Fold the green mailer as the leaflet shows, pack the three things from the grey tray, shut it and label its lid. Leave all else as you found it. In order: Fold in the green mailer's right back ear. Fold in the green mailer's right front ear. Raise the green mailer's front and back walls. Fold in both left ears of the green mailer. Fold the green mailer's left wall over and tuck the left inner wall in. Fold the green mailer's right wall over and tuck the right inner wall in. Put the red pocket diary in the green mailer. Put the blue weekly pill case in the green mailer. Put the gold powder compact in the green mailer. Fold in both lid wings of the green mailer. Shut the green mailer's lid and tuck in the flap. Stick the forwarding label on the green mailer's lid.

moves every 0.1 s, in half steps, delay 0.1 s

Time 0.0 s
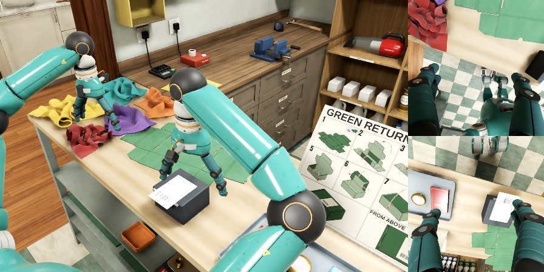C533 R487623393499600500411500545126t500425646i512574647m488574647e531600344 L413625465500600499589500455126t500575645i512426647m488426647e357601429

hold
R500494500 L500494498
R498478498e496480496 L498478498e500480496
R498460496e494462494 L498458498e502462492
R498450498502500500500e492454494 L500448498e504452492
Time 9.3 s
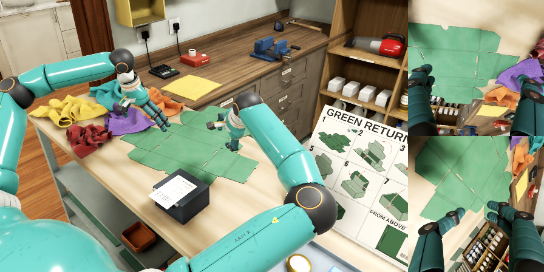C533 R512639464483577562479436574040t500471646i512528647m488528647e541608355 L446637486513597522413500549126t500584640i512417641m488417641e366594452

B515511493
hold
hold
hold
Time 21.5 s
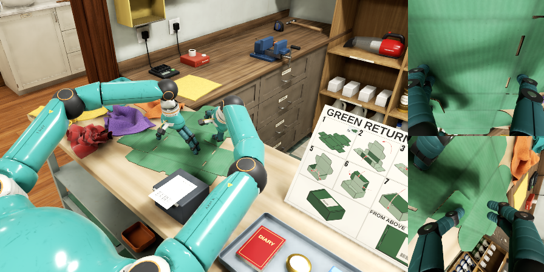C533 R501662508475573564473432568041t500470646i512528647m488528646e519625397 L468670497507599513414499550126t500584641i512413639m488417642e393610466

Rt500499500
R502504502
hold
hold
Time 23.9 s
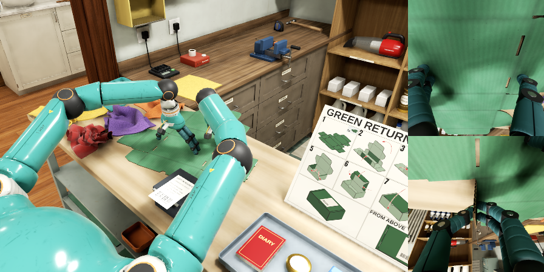C533 R511663502525584549411500546000t500492645i512508647m488507646e510614400 L468670497507599513414499550126t500584641i512413639m488417642e393610466

R496496494504500498500t500525484i500479489m500480489e506482492
R492490482508500496500
R486486470512500494500
R482488462516500492500
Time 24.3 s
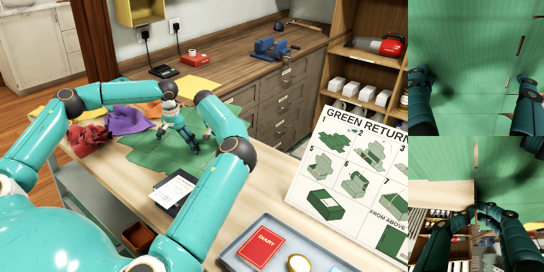C533 R510661500527581552411500546000t500493644i512507646m488507646e512611397 L469671497507599512414499551126t500584641i512412639m488417641e393610466

R480490462516500492500
R476494460514500494500
R474500460514500494500
R474506462516500494500
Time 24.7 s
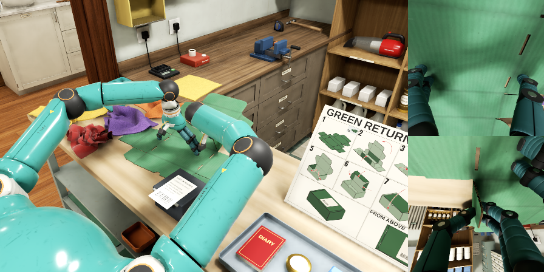C533 R507659492532572561411500546000t500493644i512507647m488506646e519605390 L469671497506599513414499552126t500584641i512410638m488415641e394610466

R474518460514500494500
R476532460512500494500e512496486
R478546462510500494500
R480556466510498494500
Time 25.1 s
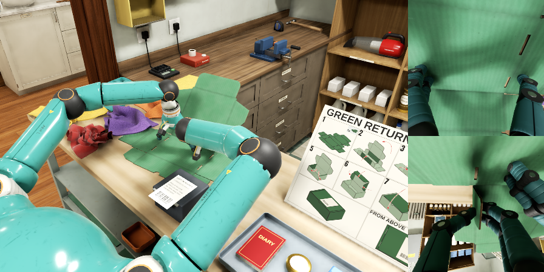C533 R503659485537560571411500546000t500494644i512508647m488507646e522603385 L469671497506599513414499551126t500584641i512410638m488415641e394610466

R488562472508498494500
R496556484502500498500
R504542496
R512520510488502504500t500520489i500475487
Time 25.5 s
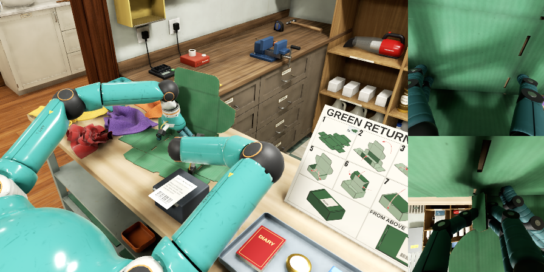C533 R500663481539552576411499546000t500497641i512511648m488508646e524605385 L469671496506599513414499551126t500584641i512410638m488415640e394610466

R518506520480502508500
R520498530478500510500
R522494534480500508500
R524492536482500506500
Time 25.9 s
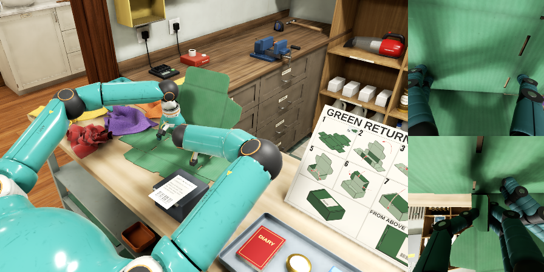C533 R502661484535562570411499546000t500498641i512512648m488509647e523603385 L469671496506599513414499551126t500584641i512410638m488415640e394610466

R522490534484500506500t500518490m500476487
R514490524492500504500
hold
Rt500518489m500474485
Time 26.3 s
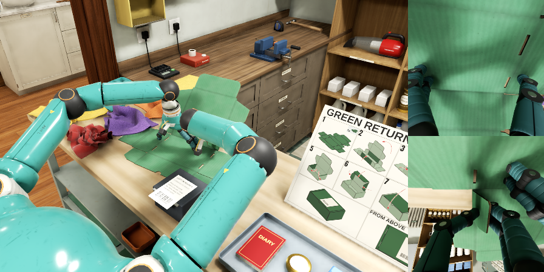C533 R505661489532570563411500546000t500499641i512511648m488510648e520604388 L469671497506599513413499550126t500584641i512410638m488415640e394610466

hold
Rt500514492i500481491m500480490
R504492504t500505497i500493497m500493497
R504490504t500499500i500501500m500501500
Rt500498500i500502500m500502500e496490498
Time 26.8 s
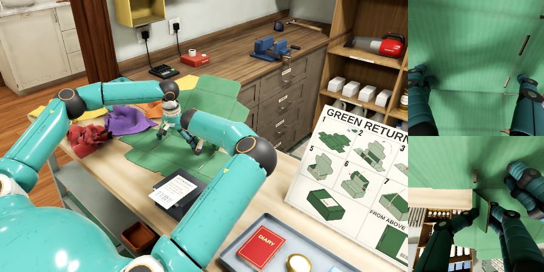C533 R505660489533570563411500546000t500497642i512512648m488511648e520604388 L469671497506599513413499549126t500584641i512410638m488415640e394610466

R498490500t500498500i500503500m500503500
R496486488498500500500t500497499i500504499m500504499
R494478478t500484502i500510499m500511499
R494474474496500502500t500478503i500514499m500515499
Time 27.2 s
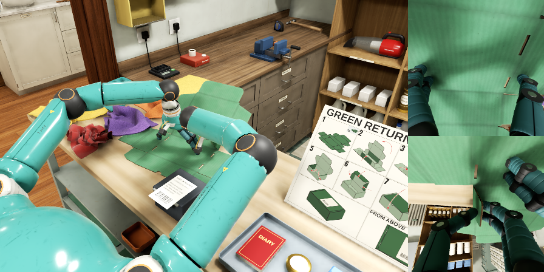C533 R504657488533570564411500546005t500493642i512516648m488515648e520602387 L469671497506599513413499549126t500584641i512410638m488415640e394610466

R494478470496502508500m500512499
R500488458492508534500t500489501
R506498446486516562500t500495501i500502500
R508504440484520576500
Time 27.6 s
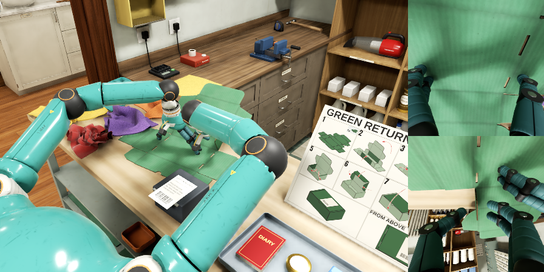C533 R503653480523577559414487550038t500473645i512528647m488528647e524599381 L469671497506599513413499549126t500584641i512410638m488415640e394610466

R508504436486520580500e560528434
R508506432488518580500
R508506424490518576500
R510508414498512560500
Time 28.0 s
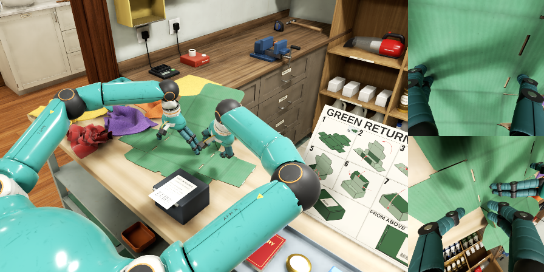C533 R504654465483584551442449563040t500471646i512528647m488528647e537605367 L469671497506599513413499549126t500584641i512410638m488415640e394610466

R508516412508506542500
R504544432512502526500
R498568462508500512500e518526448
R496560484
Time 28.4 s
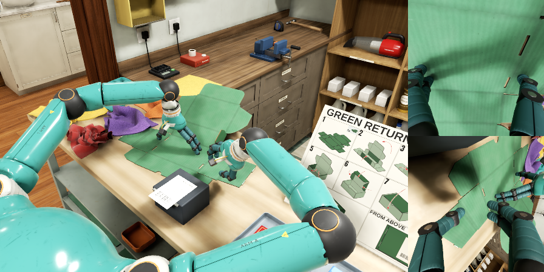C533 R505660449464574557460433562040t500471646i512528647m488528647e547614346 L469671497506599514413499549126t500584641i512410638m488415640e394610466

R498536496
R500526500
R500526502
R498522504t500494502
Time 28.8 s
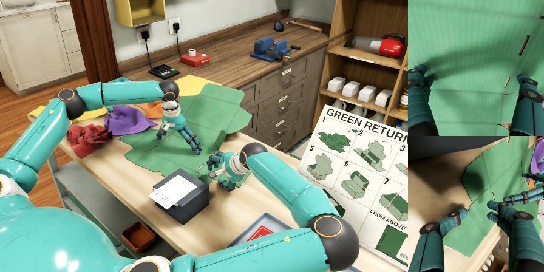C533 R504666448464573558461432562034t500477644i512528647m488528647e548616343 L469671497506599514413499549126t500584641i512410638m488415640e394610466

Rt500490503
Rt500487503
Rt500486504
R498510502t500484504
R498488502t500483504
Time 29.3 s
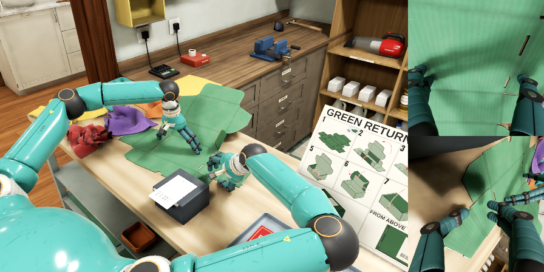C533 R504667448464573558461432562032t500479643i512528647m488528647e548616343 L469671497506599514413499549126t500584641i512410638m488415640e394610466

R496462500t500482504
R486448486500508500500t500485502
R476452474502516500500t500499500
R476498480500512500500t500507499e498486484
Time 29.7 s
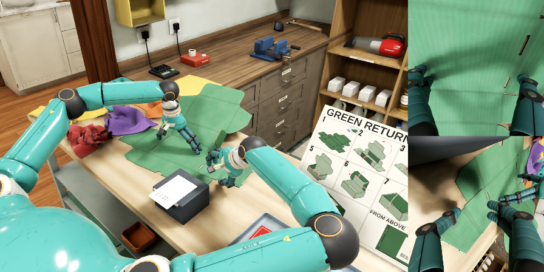C533 R503660447465573558462432563050t500462647i512528647m488528647e548614342 L469671497506599513413499549126t500584641i512410638m488415640e394610466

R484542494500506502500t500509499
R492548502t500507499
R496534502
R498524502
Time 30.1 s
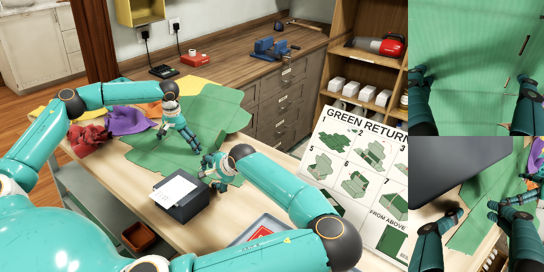C533 R499664444468573560466432565042t500469646i512528647m488528647e548614341 L469671497506599513413499549126t500584641i512410638m488415640e394610466

R500524500t500499500
R500520502
Rt500492502
Rt500490503
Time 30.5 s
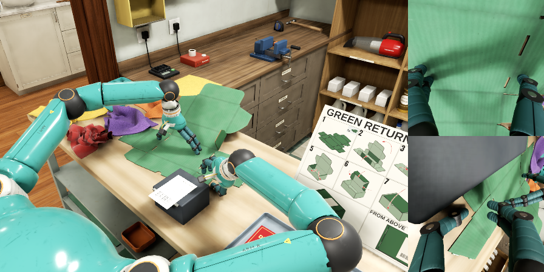C533 R499666444468573561466431564033t500478643i512528647m488528647e548615341 L469671497506599514413499549126t500584641i512410638m488415640e394610466

Rt500488503
R500512502498498500500t500486504
R500510504498486500500t500485504 L496516500
R500506506498472500500t500484504 L496518500
R500506508500466500500t500483503e500510518 L496520500
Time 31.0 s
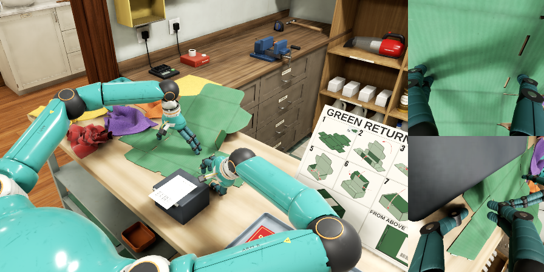C533 R499666444466573559463432563034t500477644i512528647m488528647e548615341 L469671497506599513413499549126t500584641i512410638m488415640e394610466

R498506508500466500500t500483503
R490508512500478500500t500484503 L496520500
R482514516t500485502
R476516518t500486502
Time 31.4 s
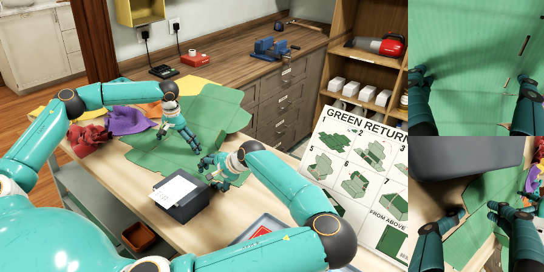C533 R497665445454573551451432554040t500471645i512528647m488528647e548617345 L469671497506599514413499549126t500584640i512410638m488415640e394610466

R476518516
R484518510
hold
R490518506t500490502
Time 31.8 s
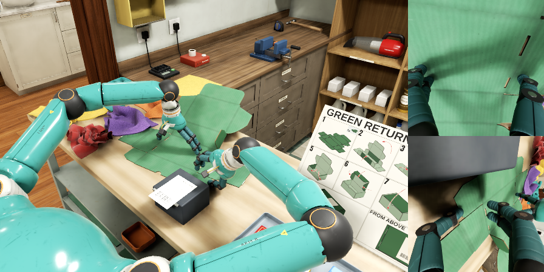C533 R495664447455573551450432554043t500468645i512528647m488528647e547616348 L469671497506599514413499549126t500584640i512410638m488415641e394610466

R490516506t500491502
R490514506
R490512506t500493502
R490510506t500494502
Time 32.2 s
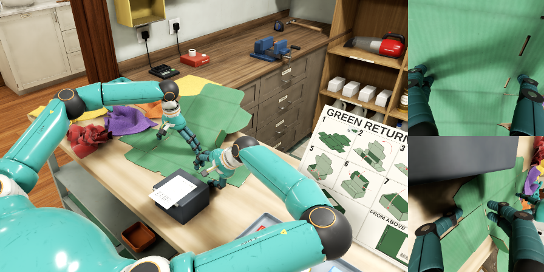C533 R494664447455574550450433554044t500467645i512528647m488528647e547616349 L469671497506599513413499549126t500584640i512410638m488415641e394610466

R490510504t500495502
R490508504t500497502
R492506504t500499502
R492506506t500500501
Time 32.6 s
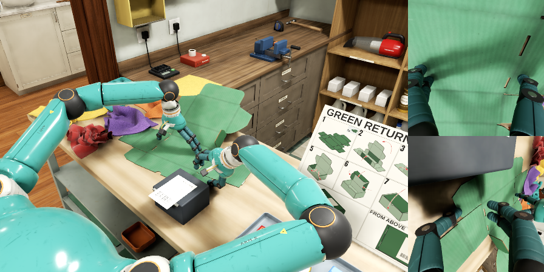C533 R494663448455574550450433554046t500465646i512528647m488528647e547616349 L469671497506599513413499550126t500584640i512410638m488415641e394610466

R492504506t500502501
R490504506t500503500
R490502506t500505500
R492500506t500506499
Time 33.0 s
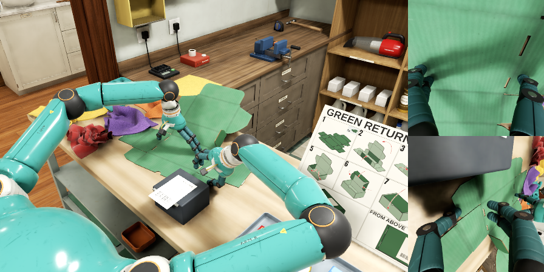C533 R494663448455574550450433554047t500464647i512528647m488528647e547616349 L469671497506599513413499550126t500584640i512410638m488415641e394610466

R492496506t500507499
R492494508t500509498
R492490508t500510498
R490486510t500511498
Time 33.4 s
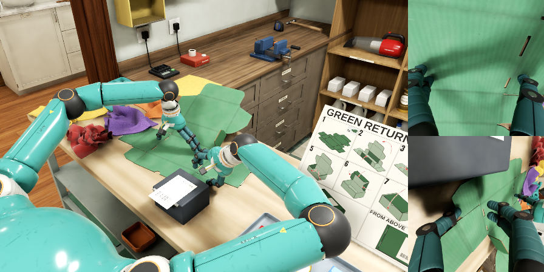C533 R493663448454574550450433554047t500464647i512528647m488528647e547616350 L469671497507599513413499550126t500585640i512410638m488416641e394610466

R488480510t500512498
R486476514t500513498
R482474516t500513498e492484514
R470468524t500512498
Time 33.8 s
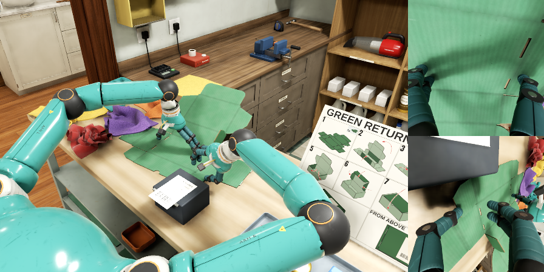C533 R492659448454574549450433555044t500467646i512528647m488528647e546614350 L469671497507599513413499550126t500585640i512411638m488416641e393610466

R458466530t500511498
R450482536 L500522498
R448500538t500501500
R450518536t500496502
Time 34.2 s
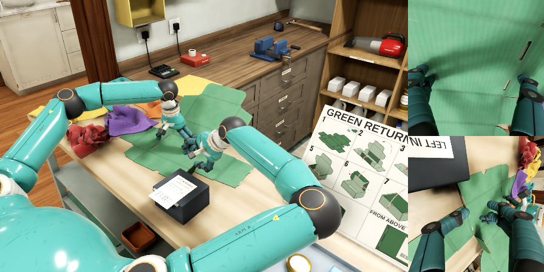C533 R484652453454573550450432554030t500482643i512528647m488528647e543610357 L469671498507599513413500550126t500585640i512412639m488417641e393610466

R452528532t500494502e480498544
R460540526t500494501e482500538
R470546522t500494501
R486532512t500494501
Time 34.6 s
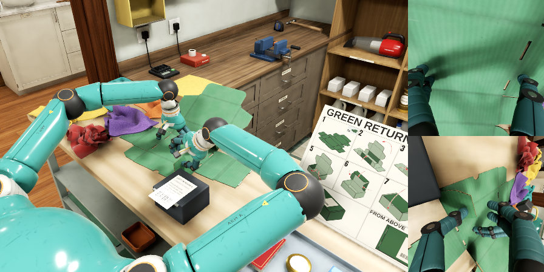C533 R474658460454573550450432554035t500476645i512528647m488528647e539610367 L469671498507599513413500550126t500585640i512412639m488417641e393611466

R496514504t500495501
Rt500495501
hold
R502502502
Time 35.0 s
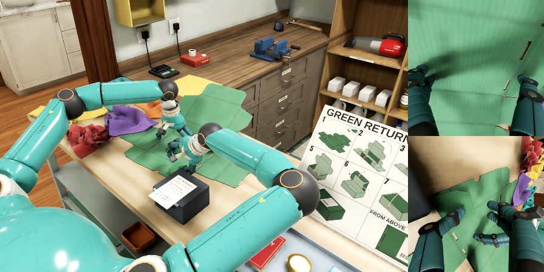C533 R472662461454573550451432554039t500472645i512528647m488528647e538611369 L469671498507599513413499550126t500585640i512412639m488417641e394611466

Rt500497500
R502500502
R502500502
hold
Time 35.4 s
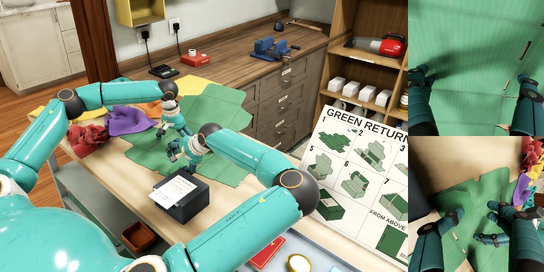C533 R472662461454573550451432554041t500470645i512528647m488528647e538611369 L469671498507599513413500550126t500585640i512412639m488417641e394611466

Rt500499500
hold
hold
R512486492t500504501i500494500m500495500
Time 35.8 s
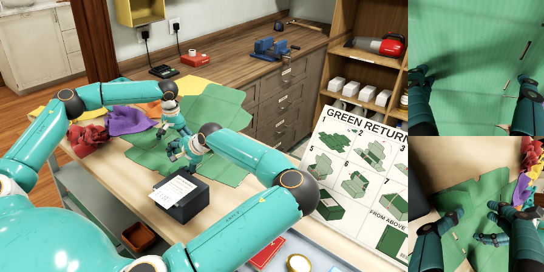C533 R472661461454573550451432554042t500470645i512528647m488528647e538611369 L469671498507599513413500550126t500585640i512412639m488417641e394611466

R522470482500500496500t500504500
R524470478496500480500t500505500i500494500m500495500
R520482478492498462500t500505500i500494500m500495500
R514498482490498450500t500505500i500494500m500495500
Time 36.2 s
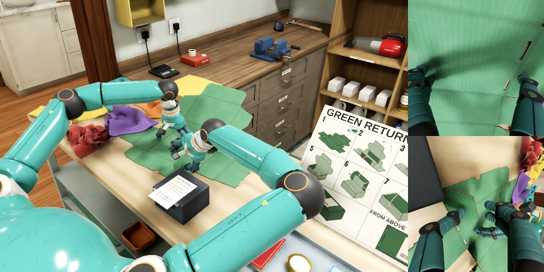C533 R475657458458576549447435554033t500473646i512523647m488524647e539608365 L469671498507599513413499550126t500585640i512412639m488417641e393611466

R512510486490498444500t500505500i500494500m500495500e454442530
R508514490488498440500t500505500i500494500m500495500e442440540
R506516492488498438500t500505500i500494500m500495500e436450548
R506520492490500440500t500505500i500494500m500495500e440474556
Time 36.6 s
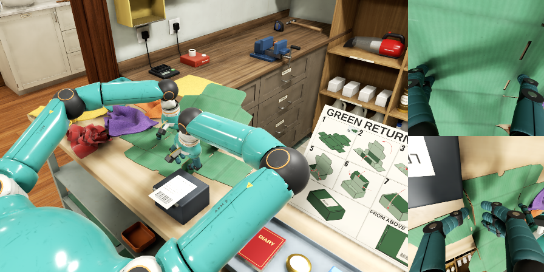C533 R478658454491590542425466557021t500480646i512516647m488518647e530597371 L469671498507599513413499550126t500585640i512412639m488417641e394610466

R504520492490500444500t500505500i500494500m500495500e444486554
R502512496494500464500t500505500i500494500m500495500e460490536
R500506500t500505500i500494500m500495500
Rt500505500i500495499m500495500
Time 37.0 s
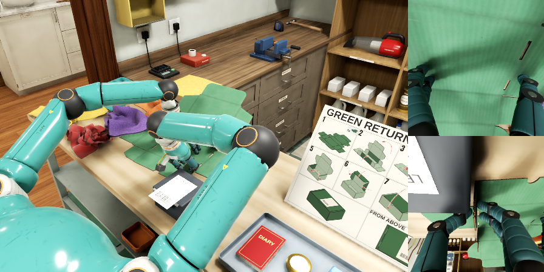C533 R480661452525590536418499558008t500486646i512509647m488513647e519592381 L469671498507599513413500550126t500585640i512412639m488417641e394610466

Rt500505500m500495500
R500502502t500500499i500499499m500495500
Rt500506497i500494497m500496498
R500502502t500516492i500485493m500490494
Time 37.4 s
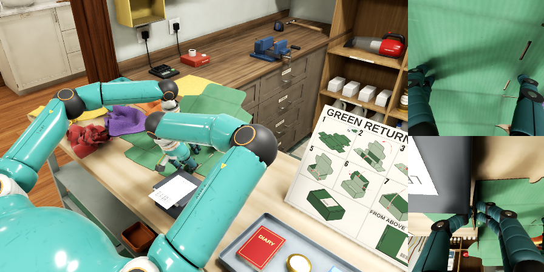C533 R480661452525590536418500558001t500489646i512507647m488507647e518592381 L469671498507599513413500550126t500585640i512412639m488417641e394610466

Rt500525486i500478489m500483490
R502498504498500502500t500526485i500477488m500482490
R506494508494498504500
R512486518490498506500
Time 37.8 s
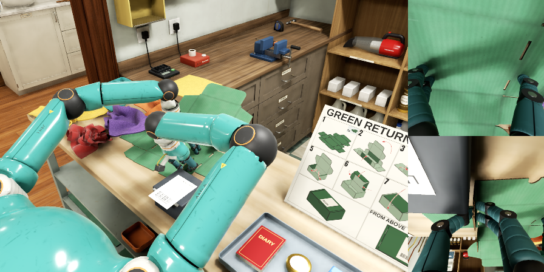C533 R479661452525590536418500558000t500491645i512506647m488505645e518592382 L469671498507599513413500550126t500585640i512412639m488417641e394610466

R520482528486500510500
R524482536482500512500
R528484538482500512500
R526488542484500512500
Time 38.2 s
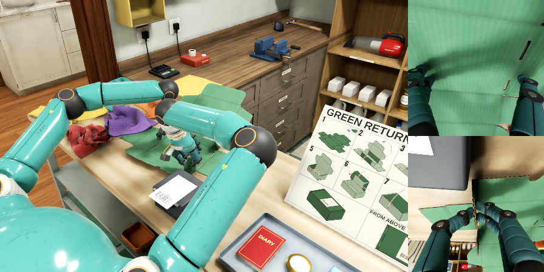C533 R483659456518595525418500557000t500491645i512504646m488506646e519595384 L469671497507599513413499549126t500584640i512411638m488416641e394610466

R526494544486500512500
R526500544486500510500i500481489m500479488
R524506542484500510500
R522514540484500512500
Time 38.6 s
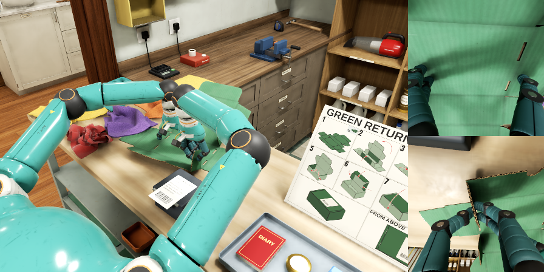C533 R488659463509599512418500557000t500491645i512503646m488507647e516600389 L469671498506599514413499549126t500585640i512410638m488416641e394610466

R524524540484502512500i500483491
R524536538484502512500
R520542532486500510500
R510536518490500506500i500481490m500479489
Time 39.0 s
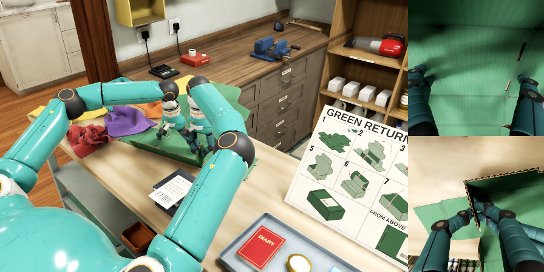C533 R492660470499600499418500558000t500492644i512503645m488508647e509607398 L469671497507599514413499549126t500585640i512410638m488416641e394610466

R502526508496500500500
R494508494506500494500e516482482
R488496484514500490500
R484490476516500488500
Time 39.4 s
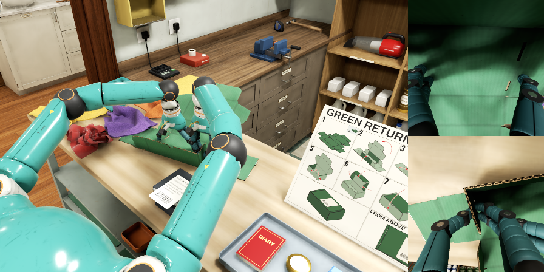C533 R493662471498600497418500557000t500492644i512503646m488509647e508609399 L469671498507599513413499549126t500585640i512410638m488415641e394610466

R480488474516500488500
R478488472516502488500i500479488
R478488472514502490500
R486490482508500494500
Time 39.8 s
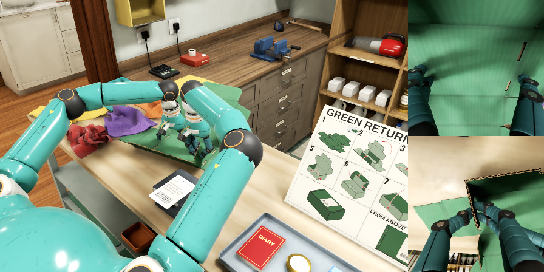C533 R489660466507599510418500557000t500491644i512503646m488507646e514602391 L469671497507599513413499550126t500585640i512410638m488415641e394610466

R494492494t500525484m500481490
hold
hold
Rt500525485m500483491
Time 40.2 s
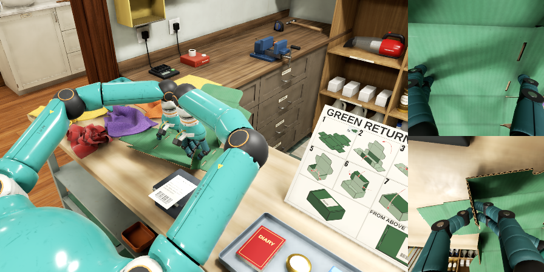C533 R488659464510599514418500557000t500492644i512503646m488506646e516600389 L469671497507599513414499551126t500585640i512410638m488415641e394610466

Rt500513493i500489494m500491496
R500494502t500501500i500499500m500499500
R500492502t500499500i500501500m500501500
R500492502t500499499i500502499m500502499
R506490506500500500500t500498499i500503499m500503499
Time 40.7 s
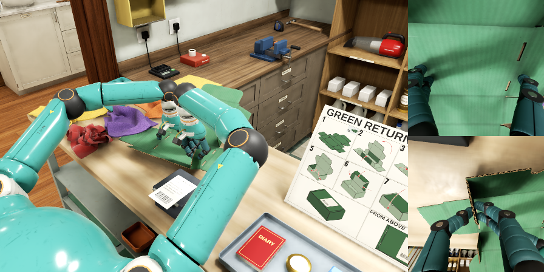C533 R488658464510599514418500557000t500489645i512504647m488508647e516599389 L469671497507599513414499551126t500585640i512410638m488415641e394610466

R514484514502500498500t500493500i500512500m500508500
R520478518t500482500i500520500m500516500
R522476520502500498500t500476501i500524501m500522501
R536474514504482504500t500473500i500527500m500526500e514496486
